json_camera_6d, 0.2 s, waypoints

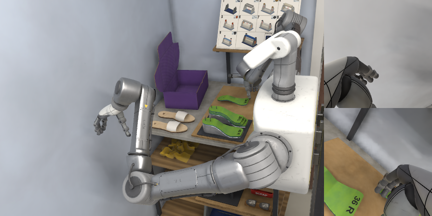R 504 -85 1978, 21 85 49, 43 -53 73, 64, tips 12 11 134, 25 91 136, 6 91 135, -11 92 131. L -184 90 1372, 14 84 52, 91 9 -40, 104, tips 9 10 133, 25 -112 135, 6 -113 135, -11 -113 131. Base. Camera 1119, -14 -84 -52
{"right": {"position": [0.504, -0.085, 1.978], "rotation": [-0.880, -0.059, 0.472, 0.429, -0.528, 0.733], "gripper": 0.064, "thumb": [0.012, 0.011, 0.134], "index": [0.025, 0.091, 0.136], "middle": [0.006, 0.091, 0.135], "ring": [-0.011, 0.092, 0.131]}, "left": {"position": [-0.184, 0.090, 1.372], "rotation": [0.384, -0.532, 0.755, 0.912, 0.091, -0.400], "gripper": 0.104, "thumb": [0.009, 0.010, 0.133], "index": [0.025, -0.112, 0.135], "middle": [0.006, -0.113, 0.135], "ring": [-0.011, -0.113, 0.131]}, "base": [0.000, 0.000, 0.000]}

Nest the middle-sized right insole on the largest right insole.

{"right": {"position": [0.546, -0.099, 2.011], "rotation": [-0.871, -0.049, 0.489, 0.437, -0.532, 0.725], "gripper": 0.064, "thumb": [0.012, 0.010, 0.134], "index": [0.025, 0.091, 0.136], "middle": [0.006, 0.091, 0.135], "ring": [-0.011, 0.092, 0.131]}, "left": {"position": [-0.184, 0.090, 1.372], "rotation": [0.384, -0.532, 0.754, 0.912, 0.092, -0.399], "gripper": 0.104, "thumb": [0.009, 0.010, 0.133], "index": [0.025, -0.112, 0.135], "middle": [0.006, -0.113, 0.135], "ring": [-0.011, -0.113, 0.131]}, "base": [0.000, 0.000, 0.000]}
